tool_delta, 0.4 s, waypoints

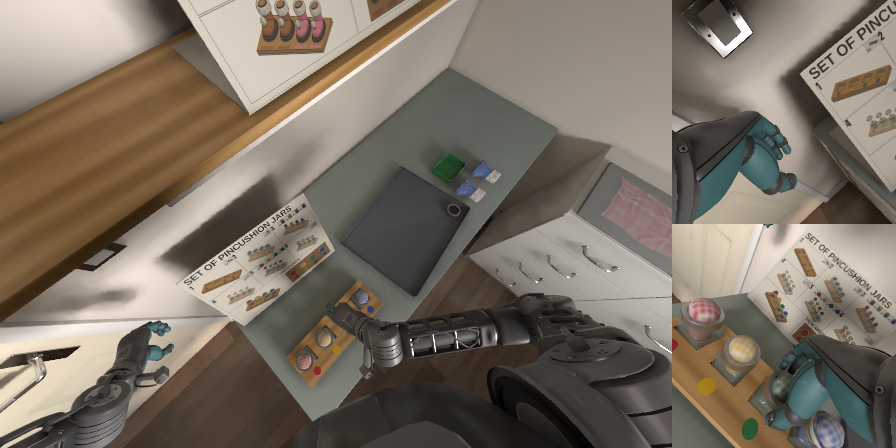R 23 787 -23, 2 100 1, -84 1 54, 65, tips 15 7 124, 24 87 126, 6 87 126, -10 40 66. L -449 662 -69, -2 100 0, 58 1 -82, 29, tips 15 -25 124, 24 -69 125, 6 -69 126, -10 -40 66. Base. Head -19 69. Camera 871, 0 93 36, 100 0 0

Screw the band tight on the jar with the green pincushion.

R499501499499501415501t500500500i500500500m500501500r500500500 L500500500500500500501t500500500i500500501m500500500r500500500 B500500499 E500500
